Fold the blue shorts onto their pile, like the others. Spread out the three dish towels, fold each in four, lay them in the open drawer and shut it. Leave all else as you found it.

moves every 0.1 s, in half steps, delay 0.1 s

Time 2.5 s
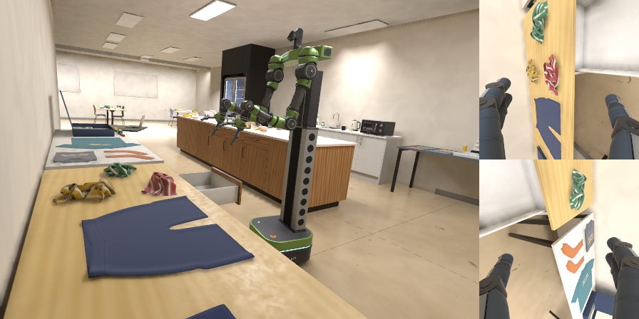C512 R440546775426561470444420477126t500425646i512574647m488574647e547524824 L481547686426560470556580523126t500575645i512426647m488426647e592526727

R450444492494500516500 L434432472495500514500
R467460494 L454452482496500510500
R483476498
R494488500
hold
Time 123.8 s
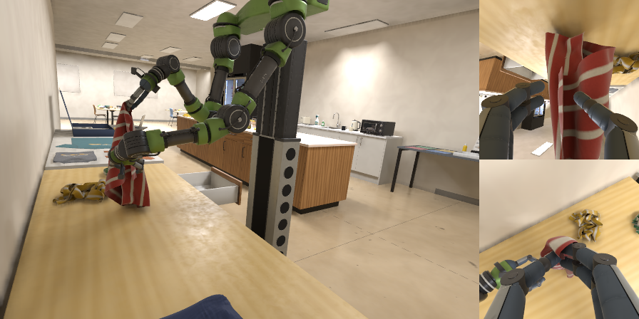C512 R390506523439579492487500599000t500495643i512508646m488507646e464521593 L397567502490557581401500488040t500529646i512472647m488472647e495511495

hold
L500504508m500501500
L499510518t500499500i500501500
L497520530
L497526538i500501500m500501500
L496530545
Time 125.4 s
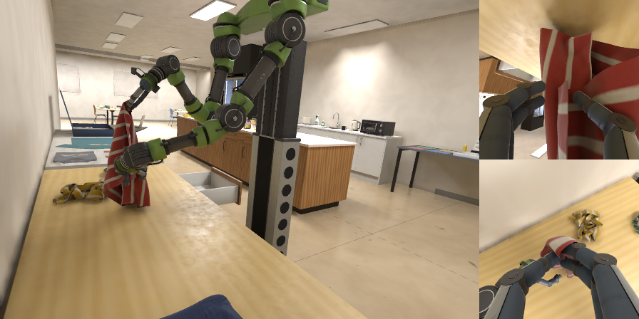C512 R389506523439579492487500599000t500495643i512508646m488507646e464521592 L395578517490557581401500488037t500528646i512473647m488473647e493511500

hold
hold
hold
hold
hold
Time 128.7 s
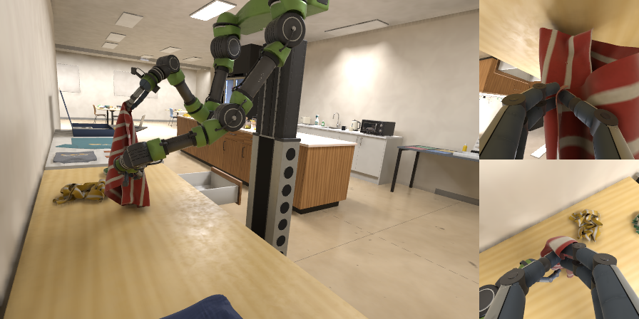C512 R389506523439579492487500599000t500495643i512508646m488507646e464521592 L395578517490557581401500488000t500508646i512493647m488494647e492510500

Lt500498499i500506499
Lt500496499i500503499m500504499
Lt500485493i500510495m500512494
Lt500475486i500518490m500519489
Lt500469480i500523487m500524486
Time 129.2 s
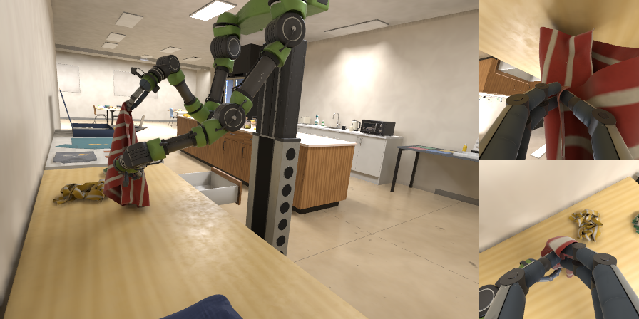C512 R389506523439579492487500599000t500495643i512508646m488507646e464521593 L395578517490557581401500488000t500508647i512494647m488495648e492510500

hold
L501498501
Lt500472482
hold
hold
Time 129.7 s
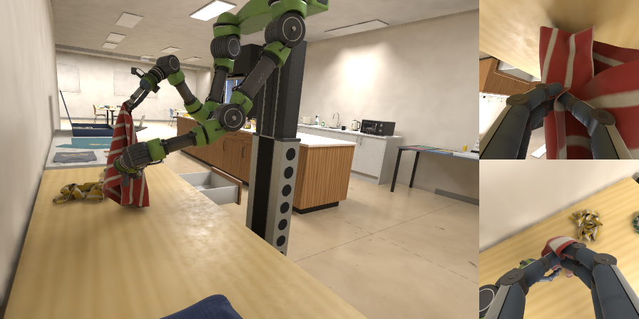C512 R389506523439579492487500599000t500495643i512508646m488507646e464521592 L394578517490557581401500488000t500505645i512496646m488497647e492510500

hold
hold
hold
hold
hold
R496498499499500499500 L504490484496500502500
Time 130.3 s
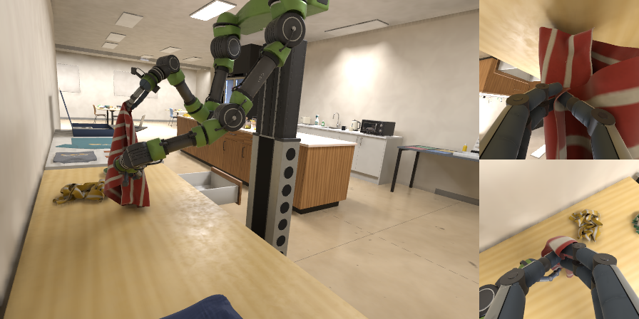C512 R389506523439579492487500599000t500495643i512508646m488507646e464521592 L394578517490557581401500488000t500505645i512496646m488497647e492510500

R488498495496498499500 L506482464489500503500
R478496488494496497500 L509470437480500507500
R471496484491496498500 L510462415475500510500
R465496482491494498500 L511456402471500511500
R464496480491494498500 L512452395468500511500
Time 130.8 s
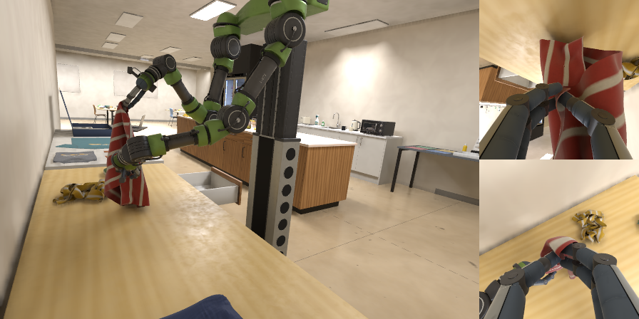C512 R385506521440579488485504599000t500495643i512508646m488507646e461520591 L395574505487566574401494488000t500505645i512496646m488497647e496512498

R462496479490494496500 L513446398468500511500
R461494478490494496500 L510440400467502513500
R459496479490494496500 L510436403467502513500
R459494479490494496500 L509434405467502513500
R459496479490494496500 L509430408467500513500
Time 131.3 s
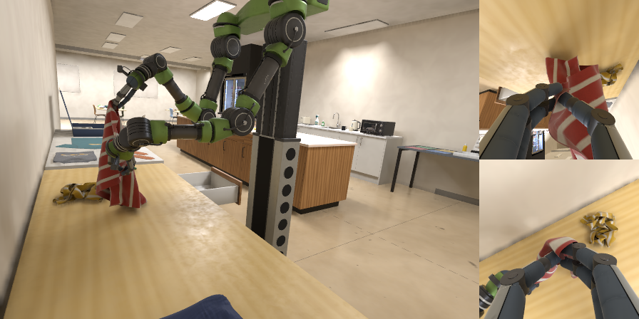C512 R377506517443580481481510598000t500495643i512508646m488507646e455518588 L397563484481579558402483491000t500505645i512496646m488496647e500513495

R459494479490494496500 L506424411467500513500
R459496479490494496500 L505420415465500511500
R459496479490494496500 L502416418465500511500
R459496479490492496500 L498412422467500513500
R459496479490494496500 L495410425467500513500
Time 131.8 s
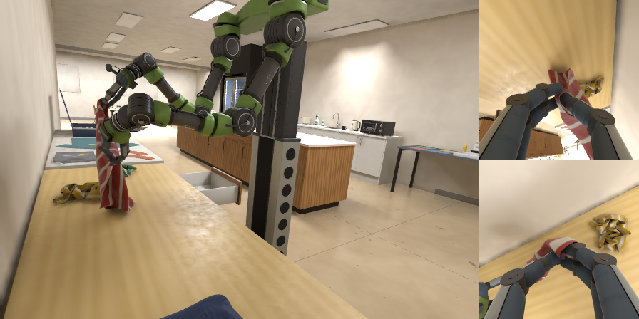C512 R369505512446580474478517596000t500495643i512508646m488507646e450517587 L397550468474588540404474496000t500505645i512496646m488496647e501513493

R459494479490494496500 L494408429467500513500
R459496479490494496500 L492404435467502513500
R459494479490494496500 L489400438467502513500
R461496480490494496500 L487400440465500511500
R461494480490494496500 L484398447465500511500
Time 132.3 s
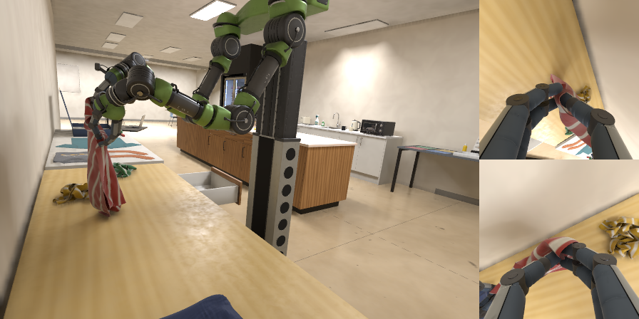C512 R360505507450580466474524594000t500495643i512508646m488507646e443513584 L394530453466592518407464504000t500504645i512496646m488496647e498510489

R461496480490494496500 L480394454467500513500
R461494480490494496500 L477392460467500513500
R461496480490494496500 L476394464467500513500
R467494483491494498500 L479408470471500511500
R474496487493496499500 L483426477478500509500
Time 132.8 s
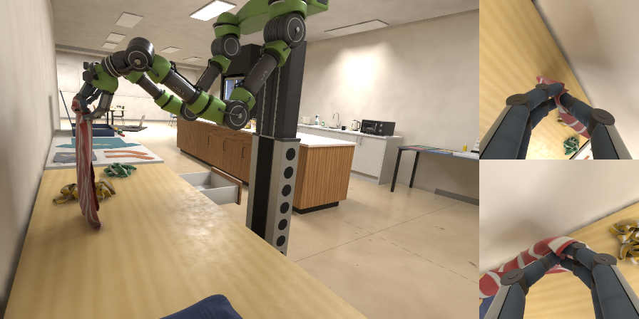C512 R353504503454579459472531591000t500495643i512508646m488507646e437510583 L390511444458591499410459512000t500504645i512496646m488496647e494507486

R486496492 L491452486486500506500
R494498497497498500500
hold
hold
hold
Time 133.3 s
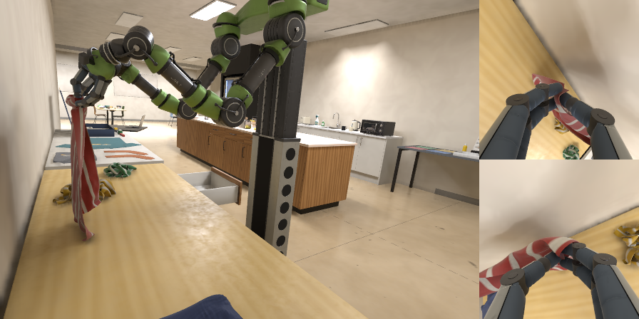C512 R350504502455578456470533590000t500495643i512508646m488507646e435508582 L388504442455589492411457515000t500504645i512496646m488496648e491505485

hold
hold
hold
hold
hold
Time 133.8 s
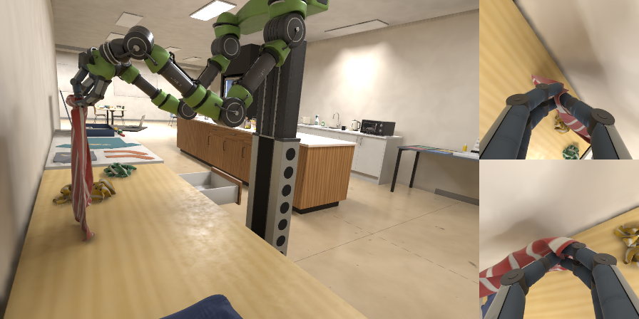C512 R350504502455578456470533590000t500495643i512508646m488507646e435508582 L388504442455589492411457515000t500504645i512496646m488496648e491505485

hold
hold
hold
hold
hold
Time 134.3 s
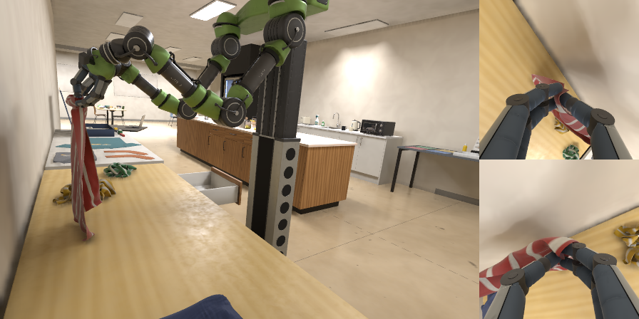C512 R350504502455578456470533590000t500495643i512508646m488507646e435508582 L388504442455589492411457515000t500504645i512496646m488496648e491505485

R503500503 L504500501497502500500
R509512505504502501500 L509512505492502500500
R517530511507502501500 L517530511485502502500
R529554516514504502500 L529554519473502503500
R539572522519506503500 L539574525465502506500
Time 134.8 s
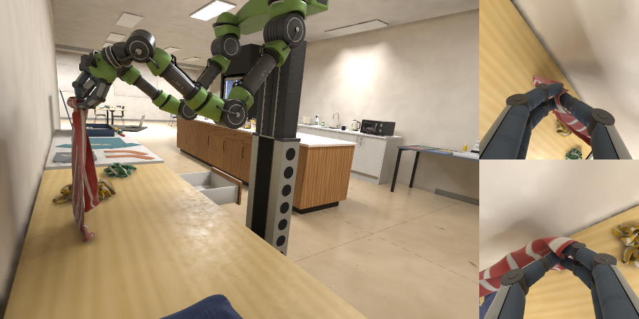C512 R351507503454579458471531591000t500495643i512508646m488507646e436509582 L389506442455589488411457518000t500504645i512496646m488496648e492506486

R546582526521506503500 L547586532462504506500
R551588530520504502500 L552590535466504504500
R555588534514502499500 L557588536476506500500
R558586537510500498500 L560586538487506496500
R561584540507498495500 L561582540495506493500
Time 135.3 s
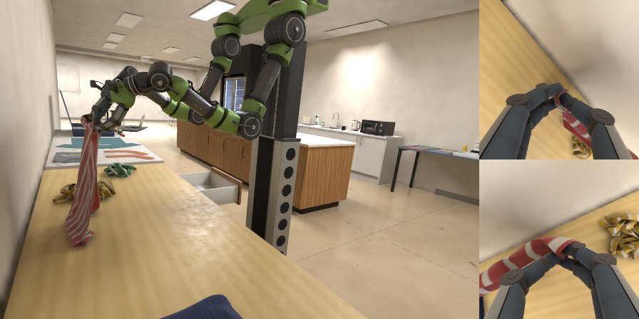C512 R361525509453583470473519594000t500495643i512508646m488507646e448516588 L399525448452583471413461530000t500504645i512496646m488496648e510518500

R563582541507498495500 L563582541500506492500
R563580541505498494500 L563580541501506493500
R564580543505496494500 L565582541501506493500
R564580543504496496500 L565580541501506493500
R564580543504496496500 L564582540501506493500
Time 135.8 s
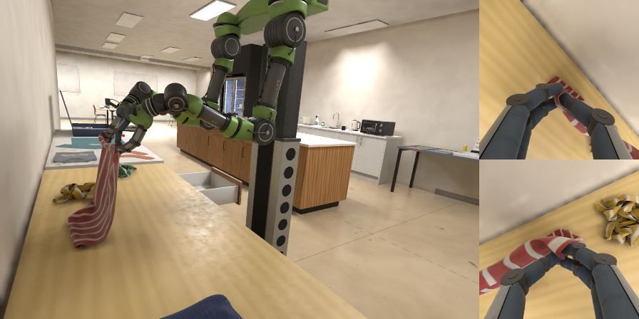C512 R373541516456585472472516595000t500495643i512508646m488507646e461521597 L411541456455585472412465533000t500504645i512496646m488496648e524522508

R563582541504498496500 L563582541500506492500
R563580541505498494500 L563582541500506492500
R563580541507498495500 L563580541500506492500
R564580540507496495500 L563580541502506491500
R564580540507496495500 L563582541502506491500
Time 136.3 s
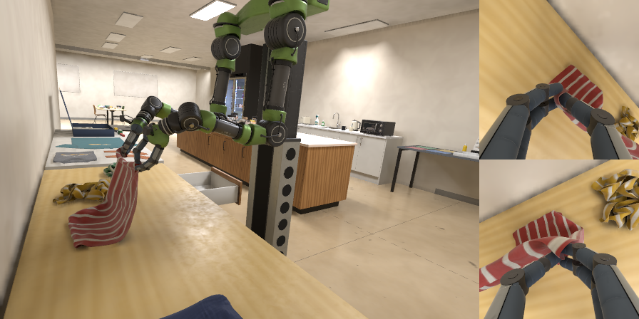C512 R384556524459587474471514595000t500495643i512508646m488507646e471523603 L422556463459587474412469536000t500504645i512496646m488496647e534524513

R564582540 L564582540501506493500
R563582541504498496500 L565582541501506493500
R563582541504498496500 L565580541501508493500
R564580543505496494500 L564580543501508493500
R565580541505496494500 L564580543501508490500
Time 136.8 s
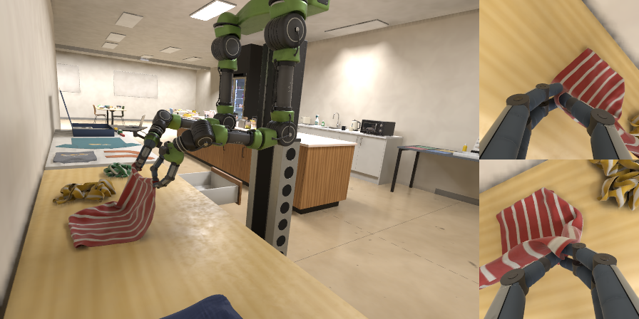C512 R397572531462589476469512594000t500495643i512508646m488507646e481524611 L435572471462590477412473540000t500504645i512496646m488496647e545523520

R568574544507496493500 L566574544501508490500
R571570546507496493500 L571570546502508489500
R573566548508494491500 L574566549502510489500
R574564549508494491500 L576564548502512489500
R577564549508494491500 L576564548504512487500
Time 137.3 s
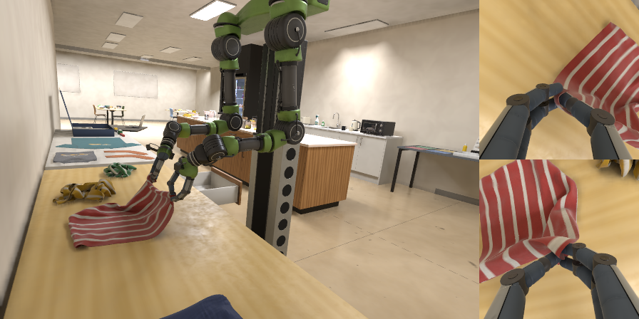C512 R410586540467592479467509594000t500495643i512508646m488507646e490523618 L448586479467592480413479545000t500504645i512496646m488496647e554522525

R577564549508494491500 L576564548504512487500
R577564549508494491500 L574564549504512487500
R574564549508494491500 L576564550504512487500
R574564549508494491500 L576564550504512487500
R574564549508496491500 L577564549504512487500
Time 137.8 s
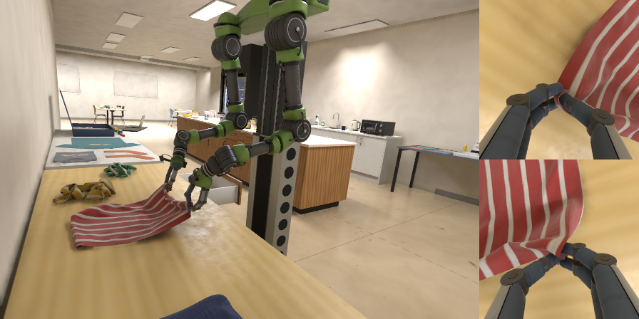C512 R425599549474595483464506593000t500495643i512508646m488507646e498520624 L463599489474595484415485551000t500504645i512497646m488496647e561520530

R576562550509496490500 L577560549504512487500
R579558550508498488500 L579558550504512487500
R580554552508498488500 L580554552504512487500
R580552552508500488500 L579552550504512487500
R570544545507500490500 L570544545505512488500
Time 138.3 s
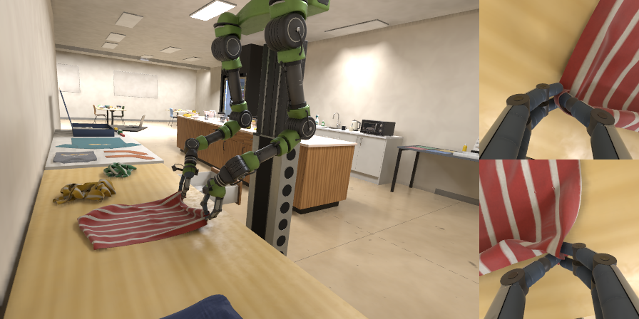C512 R440611559481597488462504592000t500495643i512508646m488507646e504518629 L478611498481597488419491558000t500504645i512497646m488496647e567517534

R555534537505500491500 L555534537504510490500
R535520524 L535522524
R517510511
hold
hold
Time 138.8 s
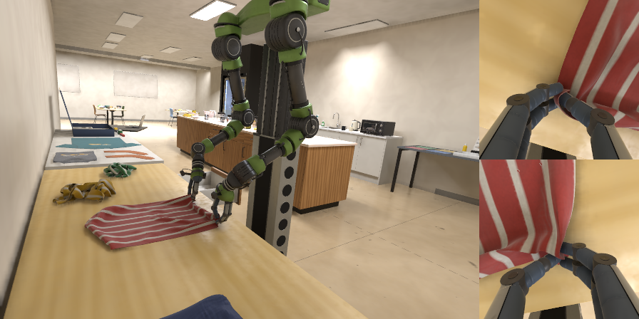C512 R449617564485598491462503592000t500495643i512508646m488507646e507516632 L487617504485598491421494561000t500504645i512497646m488496647e571516536

hold
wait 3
L499500499
R499500499
hold
hold
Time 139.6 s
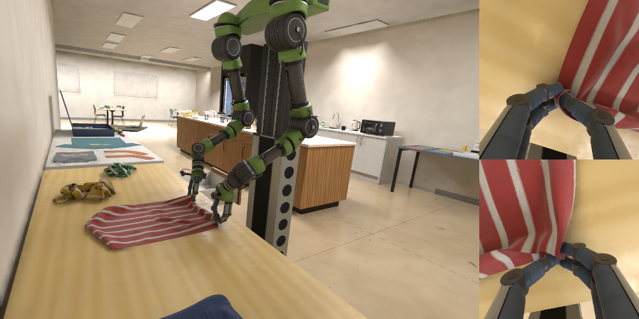C512 R449617564485599491462503592000t500495643i512508646m488507646e507516632 L487617504485598491421494561000t500504645i512497646m488496647e570516536

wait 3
R500506506 L504504498
R502510510 L510508498t500474484
R503510511t500505498i500494498m500495498 L511510497t500482489i500514492m500516491
R505506510t500497500i500500499m500501499 L510506498t500494496i500504497m500505496
R503502508t500489502i500508500m500508500 L508502500t500512500i500489500m500489499
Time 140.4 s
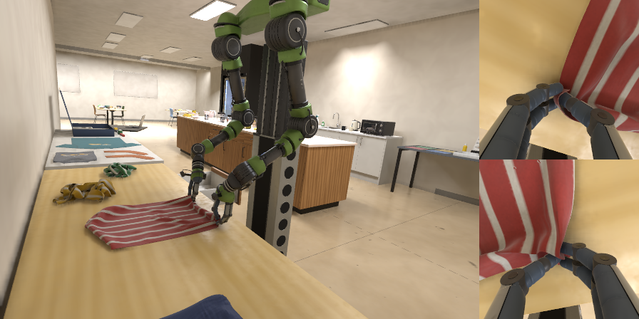C512 R449618565485598491462503592000t500495643i512508646m488507646e507516632 L488618503485598491421494561000t500504645i512496646m488496647e570516537

R505500507t500491502i500505500m500506500 Lt500506501i500495501m500495500
Rt500486502i500512501m500512501 L506498500t500514502i500487501m500487500
R504496504t500494501i500505501m500505501 L506496497t500506501i500494501m500494501
R506490508t500491500i500510500m500509500 L508490497t500512500i500488500m500488500
R509482511t500497500i500504500m500504500 L511480497t500503500i500497500m500497500
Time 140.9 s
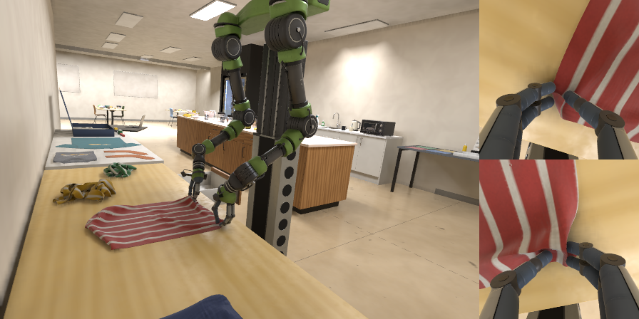C512 R450618567485599491462503592020t500480646i512518647m488518647e509516632 L489618503485598491421494562015t500517646i512484647m488484647e570515538

R514466518t500493500i500508500m500508500 L517464496t500509500i500491500m500491500
R515454522t500497500i500504500m500504500 L521448495t500503500i500496500m500496500
R512442522499500501500t500493500i500507500m500507500 L517436491499502501500t500509500i500491500m500491500
R501434514499498504500t500497500i500503500m500503500 L508428488497502503500t500503500i500497500m500497500
R479428497496496510500t500492500i500508500m500508500 L484426482493506507500t500509500i500491500m500491500
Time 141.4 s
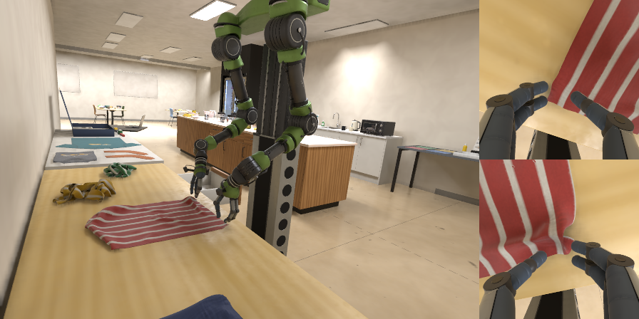C512 R452612570485598491462503592035t500473646i512526647m488526647e514513634 L492611502485598491421494562033t500526646i512476647m488476647e572513544

R457422479493496513500t500497500i500503500m500504500 L461422478491510510500t500503500i500497500m500497500
R439418466491494516500t500491500i500509500m500509500 L441420473488512513500t500510500i500490500m500490500
R432416459491494516500t500497500i500503500m500503500 L434420469486512515500t500503500i500497500m500497500
R429416459491494519500t500490500i500510500m500510500 L431420469486512515500t500510500i500490500m500490500
R429416459491494519500t500497500i500504500m500504500 L432420470485512516500t500503500i500496500m500496500
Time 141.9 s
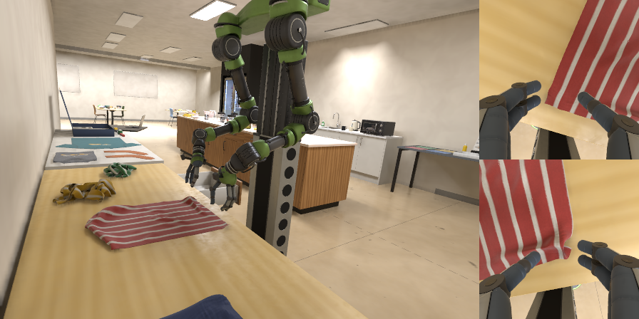C512 R445596567478596486459504591053t500464646i512534647m488534647e517512634 L485595498478596486426493567052t500536646i512466647m488466647e573512544

R432416459491494519500t500490500i500511500m500511500 L432420473484514515500t500510500i500489500m500489500
R432416459491494519500t500496500i500504500m500504500 L434420472484514515500t500503500i500496500m500496500
R433422455492494517500t500489500i500510500m500510500 L431424469485512513500t500510500i500490500m500490500
R434430453494494516500t500496500i500504500m500504500 L429432468488512510500t500504500i500496500m500496500
R435440449493494513500t500490500i500510500m500510500 L428440466489510509500t500511500i500489500m500489500
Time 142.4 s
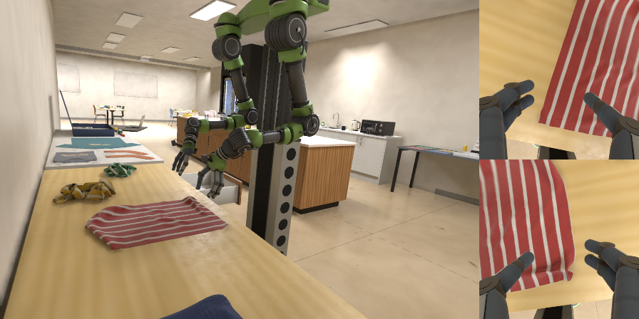C512 R431580558466592479455504589073t500454646i512544647m488544647e513514631 L472580492467592478433493574071t500545646i512456647m488456647e572514539

R437448445495494512500t500496500i500505500m500505500 L426448465490510507500t500505499i500495499m500495499
R438450443496496510500t500490500i500510500m500510500 L426450465490510507500t500511499i500489499m500489499
R439452442496496510500t500495500i500505500m500505500 L423452465490510507500t500505500i500495500m500495500
R439452442496496510500t500490499i500510499m500510499 L425452466490510507500t500510500i500490500m500490500
R441454443496494510500t500495499i500505499m500505499 L426452465489508506500t500503500i500497500m500497500
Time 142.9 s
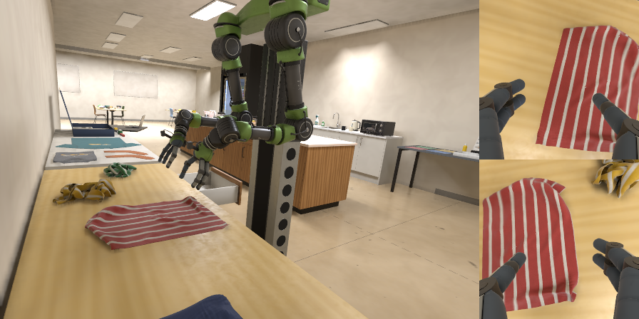C512 R417568547459588475451502587097t500442646i512557647m488557647e501520624 L455568485460588474439495579098t500558646i512443647m488443647e561520530

R441452443496494510500t500490500i500510500m500510500 L426452465489508506500t500509500i500490500m500490500
R441452443496496510500t500496500i500504500m500504500 L426452465489508506500t500504500i500495500m500495500
R441452443496496510500t500491500i500509500m500509500 L426454465490510507500t500510500i500490500m500490500
R442454444496496510500t500496500i500504500m500504500 L429454465492510506500t500504500i500496500m500496500
R450460451496496510500t500493500i500507500m500507500 L439460469492508506500t500507500i500493500m500493500
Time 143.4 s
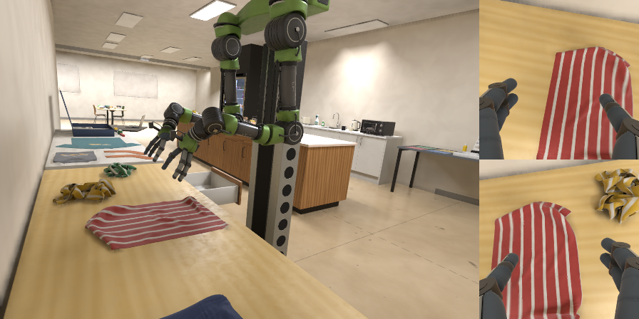C512 R406560536455585472449501586118t500432646i512567647m488567647e491522618 L442560479455584471443498582118t500568646i512433647m488433647e551523524

R462466462 L451466477493506505500
R478478477497498506500 L471478487
hold
hold
L501498501
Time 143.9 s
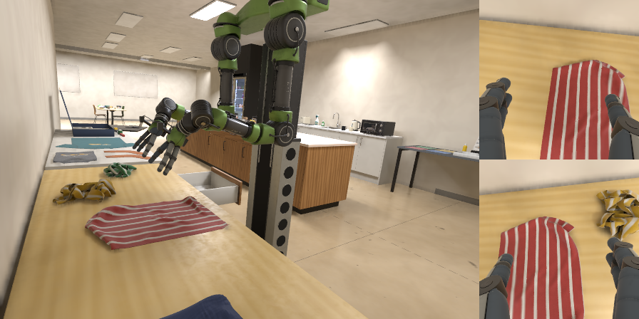C512 R398554529452582470447500585126t500425646i512574647m488574647e483523613 L432554474451582470447500585126t500575646i512426647m488426647e542524519

hold
hold
R509508508501500499500t500502500i500499500m500499500 L512508505501500499500t500499500i500501500m500501500
R518518516504500496500t500506502i500496502m500496502 L523518510501500496500t500495502i500505501m500505501
R535532530504500493500t500503500i500497500m500497500 L542532522504500493500t500497500i500503500m500503500
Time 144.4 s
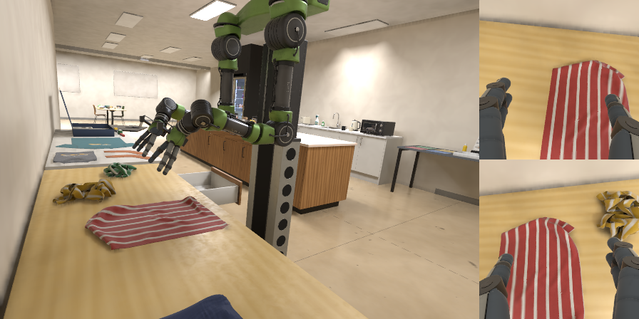C512 R398554529451582469447500585126t500426646i512574647m488574647e483523613 L432554474451582470447500585126t500575646i512426647m488426647e542524518

R547542540507502490500t500503499i500491499m500492499 L555542529507498490500t500492499i500508499m500508499
R557550547507502487500t500502499i500492499m500492499 L564548534508498488500t500496501i500502501m500502501
R559552548507502487500t500506499 L568552535509498487500t500487503i500509502m500510502
R559554548507502487500t500509500i500496500m500496500 L568554535509498487500t500497499i500503499m500503499
R557556550508502488500i500495500m500496500 L567556534509498487500t500494498i500508498m500508498
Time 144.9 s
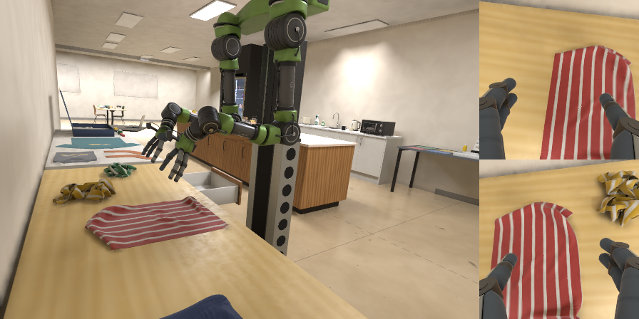C512 R408563537458587473447501585112t500434646i512563647m488563647e492522619 L444563480458587473446500584109t500563648i512436649m488436649e551522524

R557556550509502487500i500495500m500495500 L567556534508498488500t500495497i500506498m500507498
R557556550509500487500t500508500i500492500m500492500 L568556535508500488500t500498500i500501500m500502500
R559554548508500486500t500509500i500495500m500495500 L568554535508500488500t500486501i500511501m500511501
R559554548507500487500i500492500m500493500 L568554535509498487500t500494500i500507500m500507500
R559554548507502487500t500504500i500495500 L568554535509498487500t500491499i500510499m500510499
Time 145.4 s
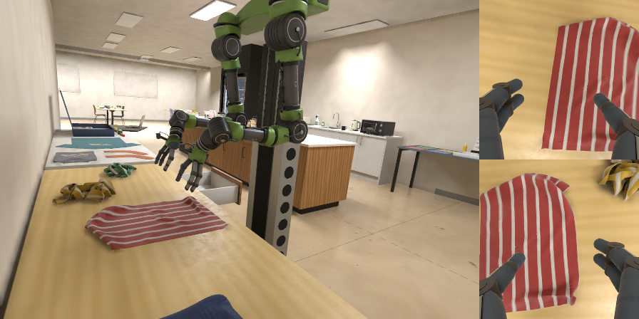C512 R419575546465591478448501585092t500446646i512554647m488555647e500520624 L457574486465591478445499584089t500552647i512446647m488447647e560520529

R560556550508502488500t500508500i500492500m500492500 L568556535509498487500i500503500m500503500
R559556548509502487500t500502500i500498500m500498500 L567556534509498487500t500485499i500511500m500511500
R559556548509502487500t500511500i500492500m500492500 L568556535509498487500t500495500i500506500m500506500
R557556550508502486500t500506500 L567556534509498487500t500495500i500509500
R557556550508502486500t500511500i500488500m500488500 L568558535509500487500t500495500m500505500
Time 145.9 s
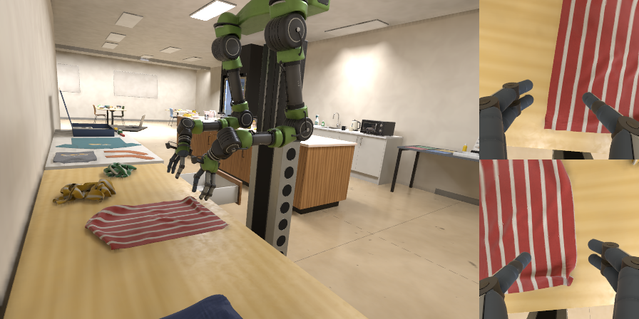C512 R431586556473595484449500586074t500455646i512545647m488546647e507517628 L470585493474595483444499583066t500541645i512457647m488458647e566518534

R557564550511500483500t500503500i500497500m500497500 L571566538511500485500t500495500i500505500m500505500
R556570549512500481500t500512498i500491499m500491499 L574574543512500481500t500495500i500508500m500509500
R555576550515500478500t500505500i500495500m500495500 L577582546515500478500t500495500i500505500m500505500
R552576547515500478500t500505500i500495500m500495500 L574582546515500478500t500495500i500505500m500505500
R544566541513500480500t500502500i500495500m500495500 L565572538513500480500t500495500i500506500m500505500
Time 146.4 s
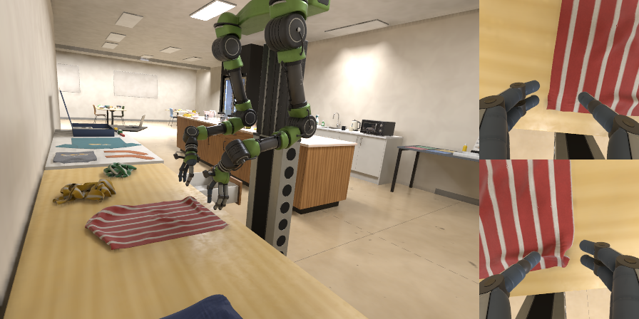C512 R442599566485598491450501586052t500467645i512535646m488535646e511516628 L485599501485598491444499583051t500534646i512466647m488466647e569516538

R535554532509500484500t500502500i500496500m500495500 L552556532509500484500t500495500m500505500
R524534522507500490500t500506499i500496500 L533536520507500490500i500505500m500505500
Rt500513497i500492498m500492498 Lt500493498i500506498m500506498
Rt500502500i500498500m500498500 Lt500499500i500502500m500502500
Rt500495501i500501500m500501500
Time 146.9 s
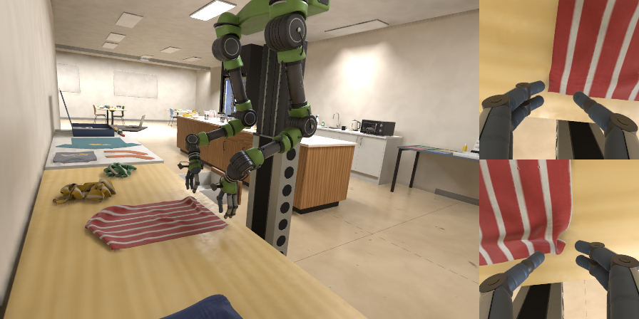C512 R448608571494600496450500586035t500476644i512527645m488528646e510516627 L493608506494600496444499583035t500526645i512474646m488473646e569515539

Rt500493502i500503501m500503501
hold
R500500500t500501500 L500502500m500501500
R500506503t500504499i500498500m500497500 L501506499499500499500
R502516507503500500500t500503500i500497500 L503514500i500501500
